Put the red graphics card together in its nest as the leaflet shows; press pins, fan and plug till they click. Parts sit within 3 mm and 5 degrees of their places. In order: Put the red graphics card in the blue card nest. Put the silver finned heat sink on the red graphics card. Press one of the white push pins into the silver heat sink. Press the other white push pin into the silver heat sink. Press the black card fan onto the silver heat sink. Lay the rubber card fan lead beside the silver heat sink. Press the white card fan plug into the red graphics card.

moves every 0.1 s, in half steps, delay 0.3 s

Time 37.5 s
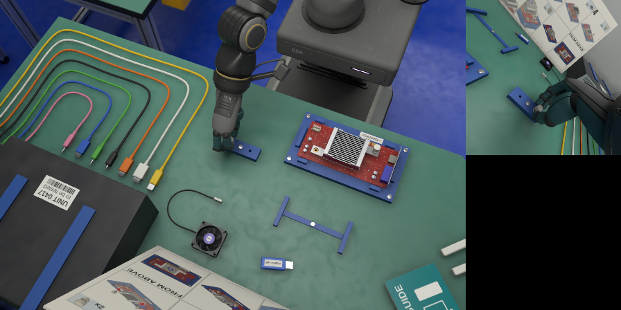C564 R484693351500600500458500409010t513527604i520550605m505551605e534611432

Ri500500499m500496500
Rt500506498i499496498m500499499
Rt501514496i499494498m500498498
Rm500498498
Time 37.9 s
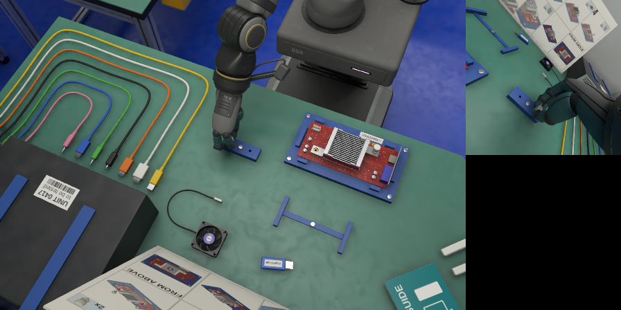C564 R484693351500600500458500409007t513528605i520547606m505548605e534611432

Rm500496498
Rt501509497i498494498m500495498
hold
hold
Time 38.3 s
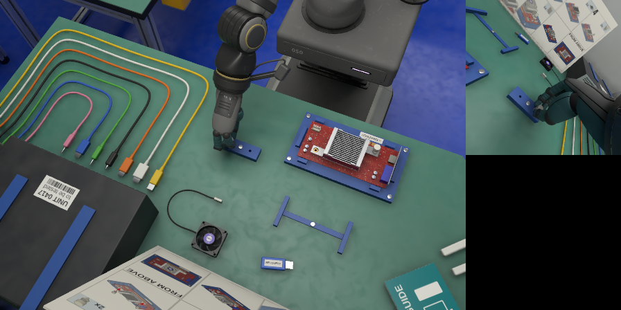C564 R485693351500600500458500409004t513531604i520547606m505549605e534611432

R498490501
R498476501
R500458500
R510448497
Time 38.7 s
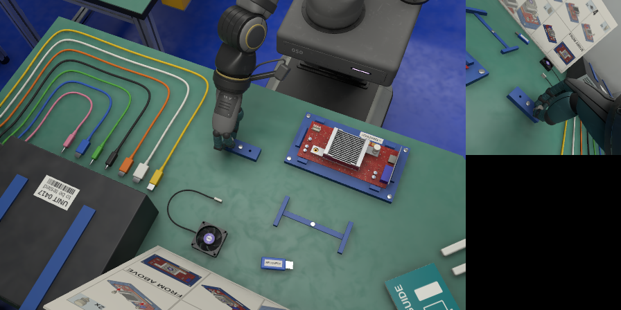C564 R485693351500600500458500409004t513531604i520546606m505549605e534611432

R539452492
R576466489
R609482486
R626492483t502511496m500495497
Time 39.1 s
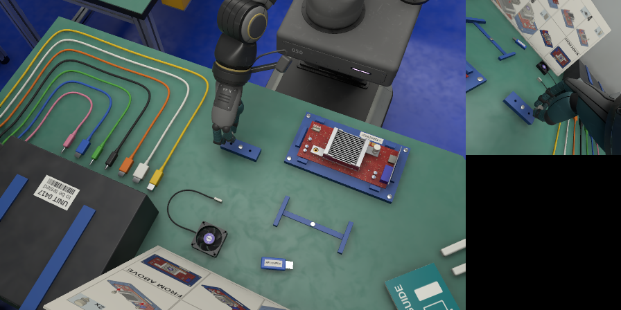C564 R487685350500600500458500409004t513531604i520546606m505549605e536610436

R633496483t502512496i499493497m500494497
R629500484t502514495i499492497m500493497
R609508486
R582518488m499493497
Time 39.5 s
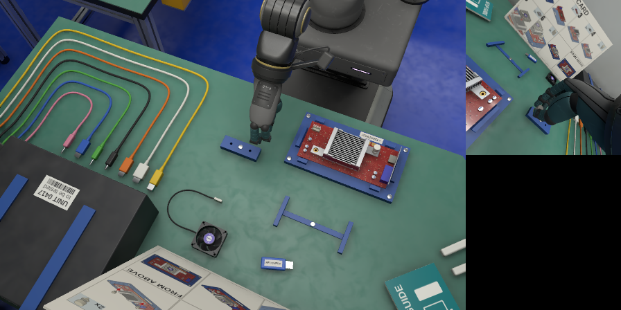C564 R507683348500600500459500409004t513531604i520546605m505548605e540609442

R548526492
R524530497
R508522500t502509497i498495498m500495498
R502512499
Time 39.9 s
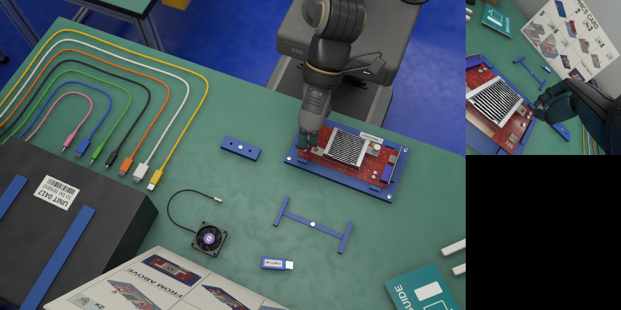C564 R523685346500600500458500409003t513531604i521546605m505548605e542609442

hold
Rt501510497
hold
hold
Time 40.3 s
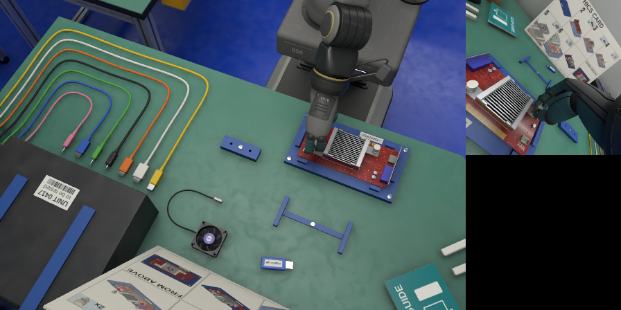C564 R525688345500600500458500409004t513531604i520546605m505548605e542609441

hold
hold
R496498499
hold
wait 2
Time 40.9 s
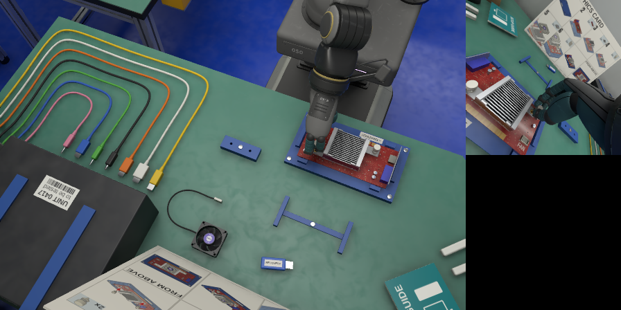C564 R525688345500600500458500409004t513530604i520546605m505548605e542609441

R500504500498500499500
R500506500
R500508500498500499500
R500508500
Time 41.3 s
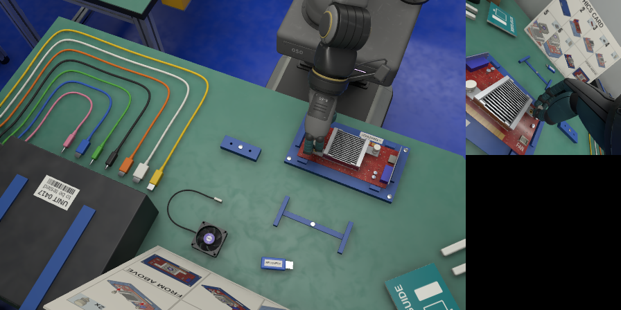C564 R524688345500600500458500409004t513530604i520546605m505548605e542609441

R499510498
R498512501
R498514501t501511496m499495497
R498516501t502513496i499494498m499494497
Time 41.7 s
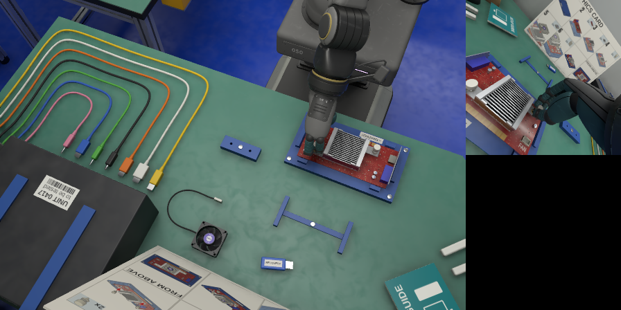C564 R524690345501600499458499409004t513530604i520546605m505548605e542609441

R498518501t502514495i499493498
R498518501t502515494i498493497m500494497
R498516501
hold
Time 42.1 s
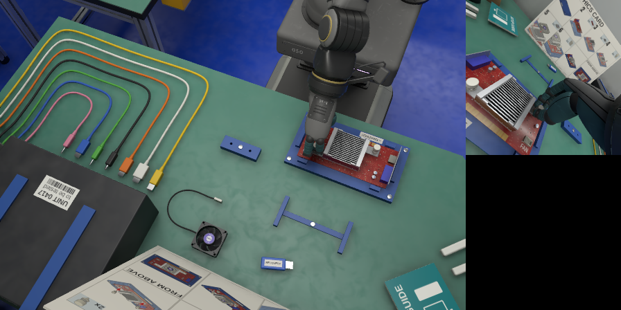C564 R525691345501600498458499409003t513531604i520545605m504547604e542609440

hold
Rt500513495
hold
Rt500509497i499494498m500495499
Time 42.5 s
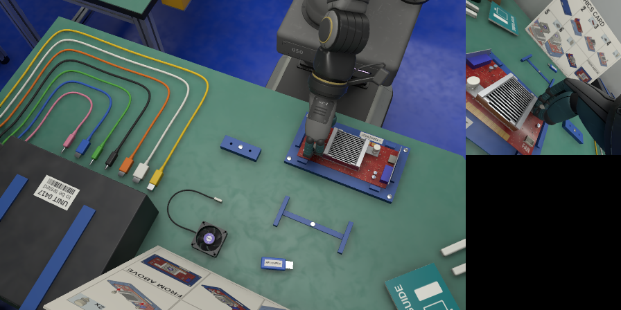C564 R525692345501600498458499409002t514532603i520546605m504548604e542609440

R498506501t500503499i500498499m500498499
R498502501t500499500i500501500m500501500
Rt500499500i500502500
R498500499t500499500i500502500m500502500
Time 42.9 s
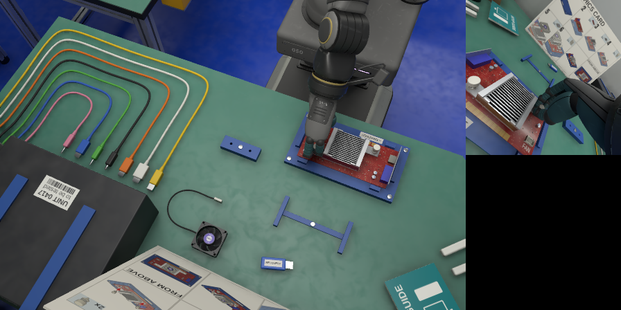C564 R525692345501600498458499409003t514532604i520546605m504548604e542609440

Rt500498500i500502500m500503500
R498496499t500494500i500507500m500507501
R498484499t499486500i499514500m500514501
R494470495t499482500i499516500m501517501
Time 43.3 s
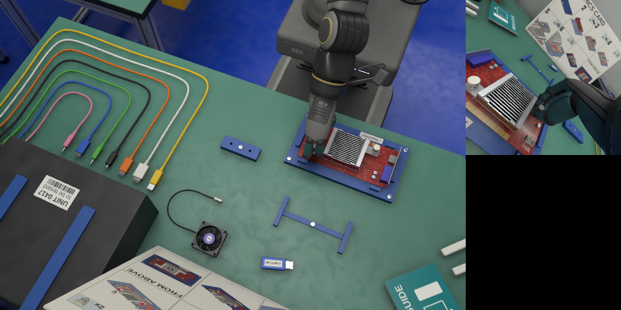C564 R525692345501600499458499409006t514530604i521548605m504549603e542609440

R481464485t499481501i500519500m501519501
R461466468t499483501i500517500m501517501
R436480448m500510500
R419490433
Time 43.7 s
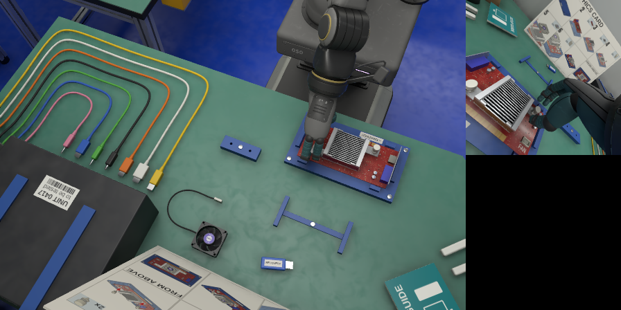C564 R524688344501600499458499409041t513513604i520565605m505568605e542609441

R408498424500498500500
R405500420i500501500
R403502421
R403502421
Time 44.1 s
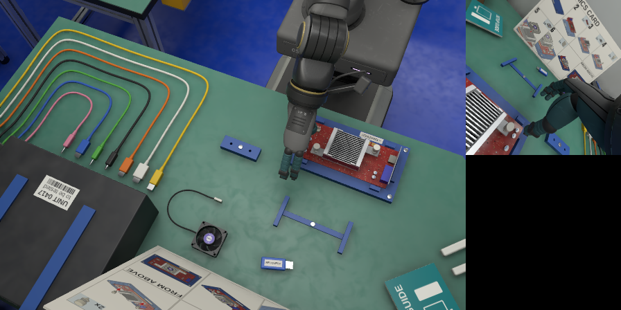C564 R511685334501600499459500409063t513501605i520577605m505577605e538611430

R403500421501500502500
R405500420
R407502420
R410504423
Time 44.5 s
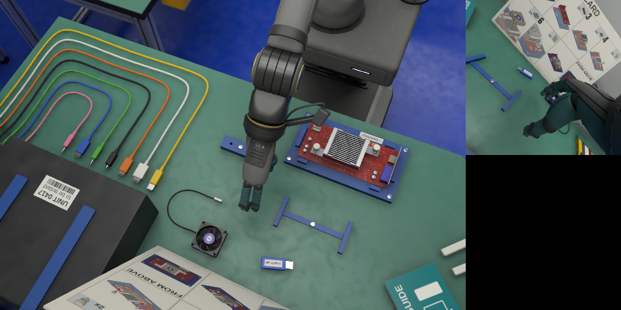C564 R494685320501600500459500409064t513501605i520578605m505577605e529618416

R427516439
R447530457
R472536477
R486532490
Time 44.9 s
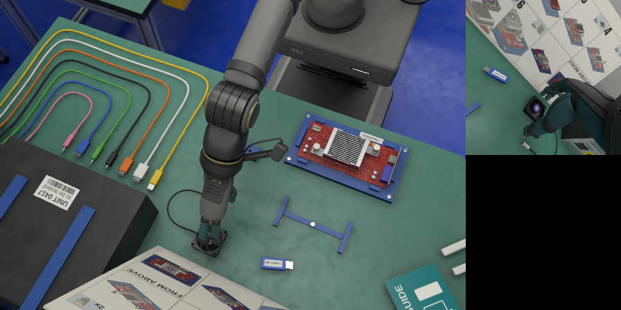C564 R480685308501600501459501409064t513501605i520578605m505577605e522629405

R495520497
hold
hold
hold
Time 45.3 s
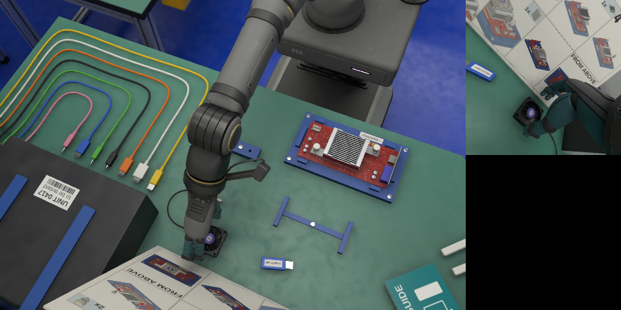C564 R475692304501600500459500409064t513501605i520578605m505577605e517638399

hold
hold
hold
R502498501
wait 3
R498512501
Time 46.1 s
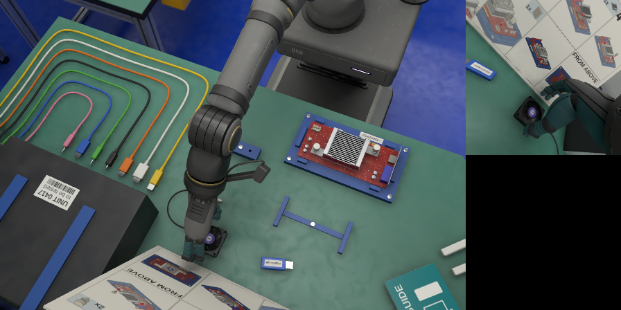C564 R475692304500600500459500409064t513501605i520578605m505577605e517638399

R496524501500502500500
R496532501
R498528501
R498518501
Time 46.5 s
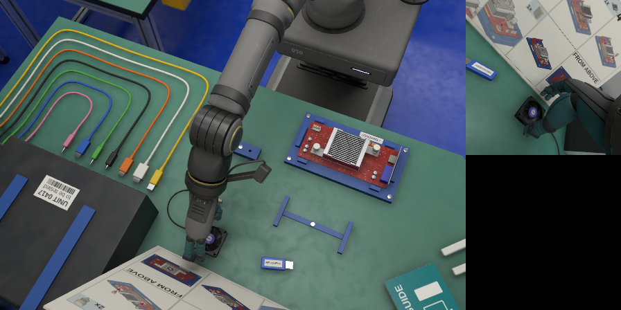C564 R475694304500600500459500409064t513501605i520578605m505577605e517638399

hold
hold
Ri500498500m500497500
R501500502t500506499i500492500m500491500
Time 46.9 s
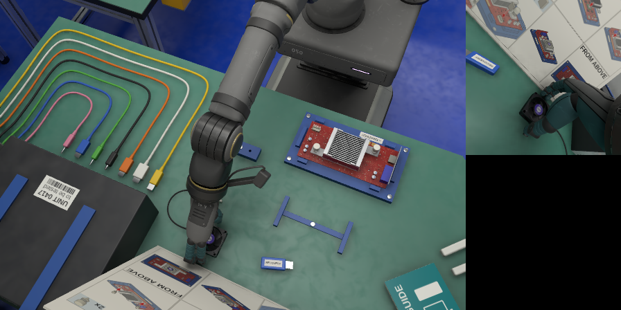C564 R475697304500600500458500409064t513501605i520578605m505577605e517638399

Rt500509499i500489500m500488500
Rt500510500i500489500m500488500
Rt500511500i500490500m500495500
Rt500501500i500500499m501500500
Rt500508499i500498499m500497499
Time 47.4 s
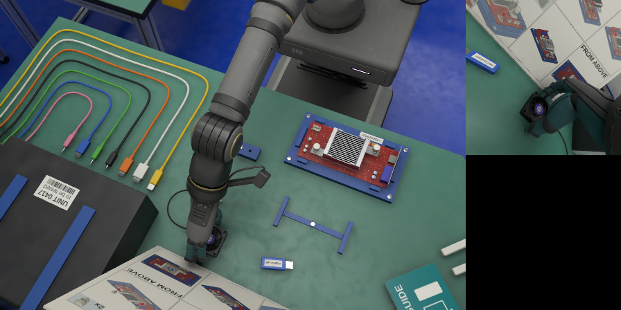C564 R475697304500600500458500409052t513506605i520571606m505570605e517638399

Rt501515498i499495499m500493498
Rt501519498i499492500m499491498
hold
Rt501519498i499490499m500489498
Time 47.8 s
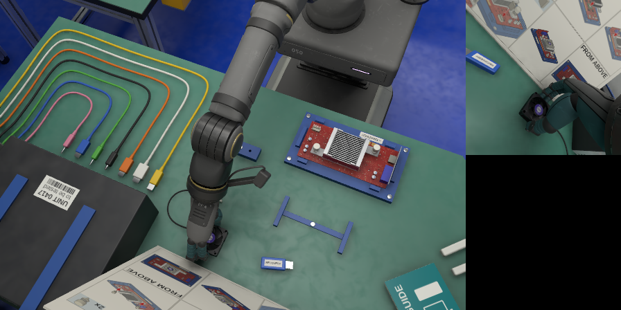C564 R475697304500600500458500409046t513508604i520567605m505567605e517638399

hold
hold
R498484501
R500464500
R502440501
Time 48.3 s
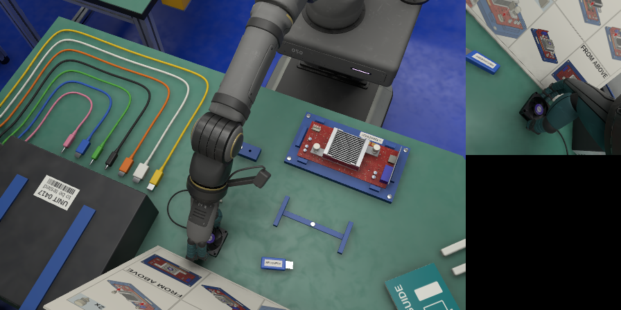C564 R475697304500600500458500409045t513509605i520567605m505567605e517638399

R511428507
R535438525
R563458542
R588478557
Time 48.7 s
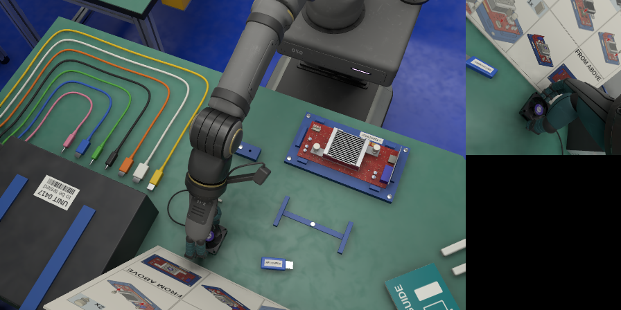C564 R475691304500600500458500409045t513509605i520567605m505566605e518636400

R601490565502500499500
R604496569
R605498571
R605500571
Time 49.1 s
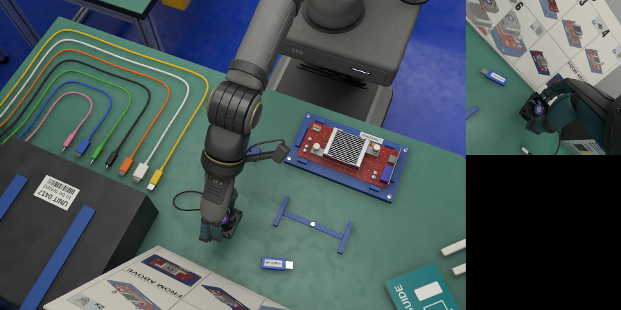C564 R484684310500600499458500409045t513509605i520567605m505566605e523627406

R605500571
R604500569
R606498568
R604498569
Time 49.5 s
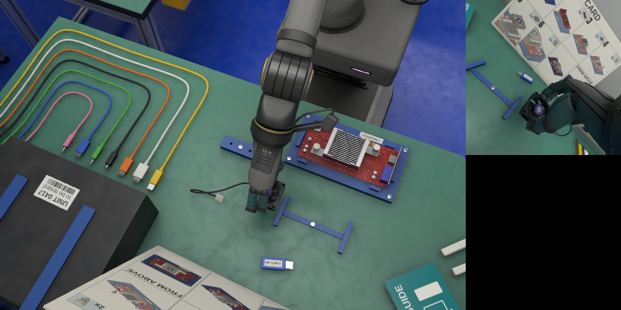C564 R505684323500600500458500409045t513509605i520567605m505566605e536614422

R602500567502500501500
R593502559
R578506551
R552512534
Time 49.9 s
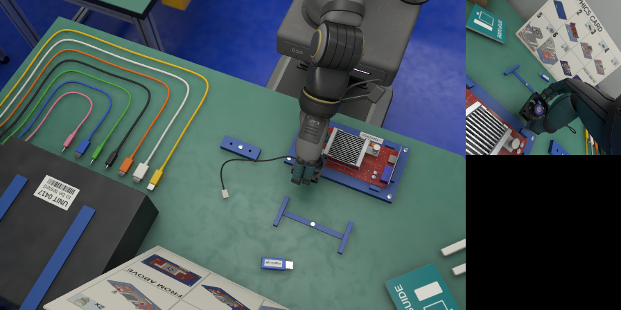C564 R524684336500600500458500409045t513509605i520567605m505566605e541610435

R529514518
R510510505
R502506501
hold
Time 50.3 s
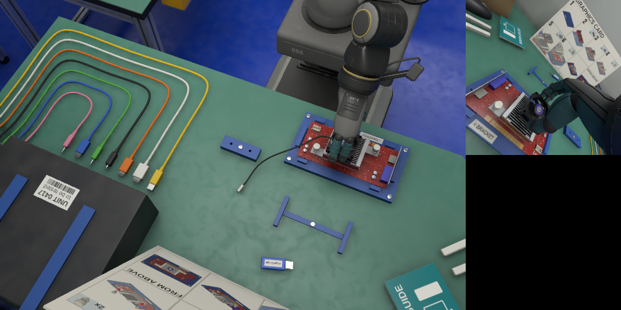C564 R537685344499600500458500409045t513509605i520567605m505566605e543609442

hold
hold
hold
hold
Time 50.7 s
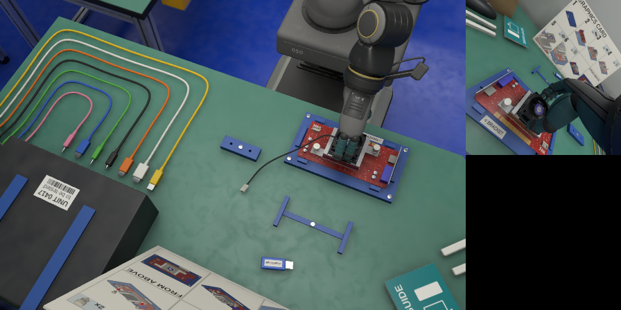C564 R538686344499600501458500409045t513509605i520567605m505566605e543609441

R498500499
hold
hold
hold
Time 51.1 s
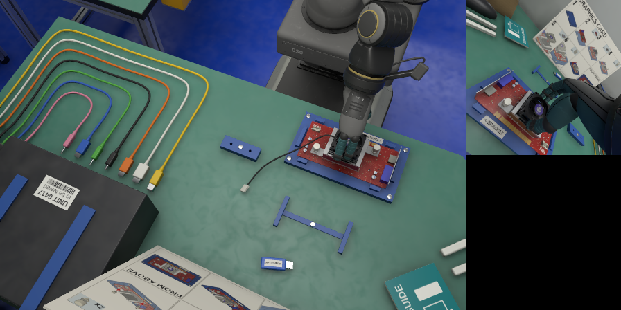C564 R538686344499600501458501409045t513509605i520567605m505566605e543609441

hold
hold
hold
hold
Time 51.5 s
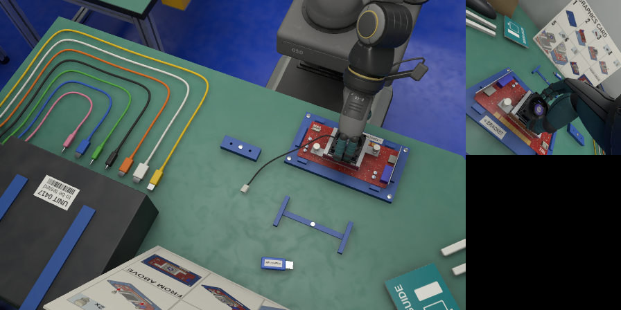C564 R538686344499600501458501409045t513509605i520567605m505566605e543609441

hold
hold
hold
hold
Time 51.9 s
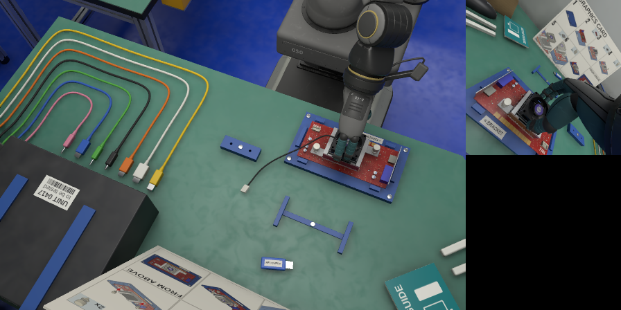C564 R538686344499600501458501409045t513509605i520567605m505566605e543609441

hold
hold
hold
hold
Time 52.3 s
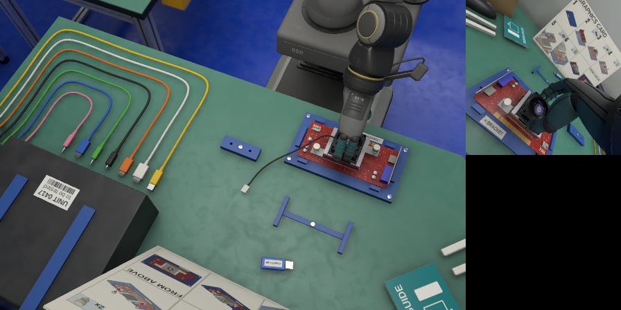C564 R538686344499600501458501409045t513509605i520567605m505566605e543609441

hold
hold
hold
hold
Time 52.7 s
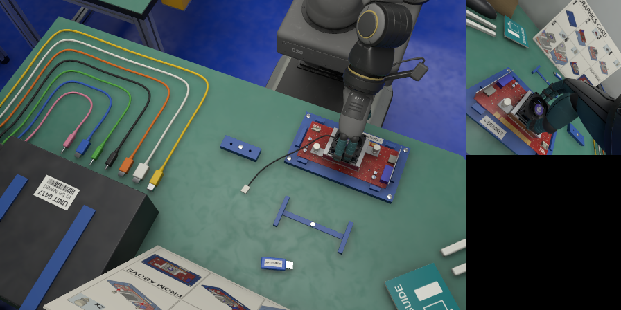C564 R538686344499600501458501409045t513509605i520567605m505566605e543609441

hold
hold
R496504499
R496510499
